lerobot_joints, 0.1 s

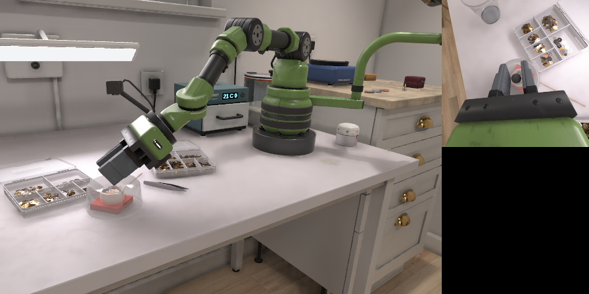R joints 25 80 53 -100 29 -73, 459 -300 70, 43 -67 -60, -84 -54 0, 23. Camera 961 -44 286, -94 -13 -30, -15 99 5
{"j1.pos": 25.3, "j2.pos": 80.1, "j3.pos": 53.0, "j4.pos": -100.4, "j5.pos": 29.0, "j6.pos": -73.5, "grip.pos": 25}

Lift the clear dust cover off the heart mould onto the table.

{"j1.pos": 25.3, "j2.pos": 80.1, "j3.pos": 53.0, "j4.pos": -100.5, "j5.pos": 28.9, "j6.pos": -73.4, "grip.pos": 21}
